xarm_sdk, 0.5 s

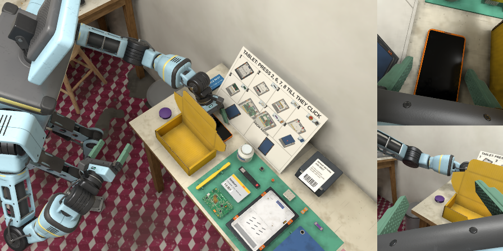R 382 -211 235, 32 95 -7, 88 -27 39, 110. L 731 15 16, 40 -46 -79, -76 -65 -2, 87. Base. Camera 669 -712 1261, -4 50 -86, 100 7 0
right.set_servo_cartesian([381.6, -211.1, 234.7, 100.2, -66.8, 152.0])
right.set_gripper_position(850)
left.set_servo_cartesian([730.8, 15.0, 16.3, -178.9, -37.7, -50.4])
left.set_gripper_position(669)
base.move(0.0, 0.0, 0.0)

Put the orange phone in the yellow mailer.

right.set_servo_cartesian([382.2, -211.2, 234.4, 100.3, -67.0, 151.9])
left.set_servo_cartesian([731.1, 13.7, 14.2, -178.1, -37.9, -50.6])
left.set_gripper_position(334)
base.move(-0.1, -0.1, 0.0)
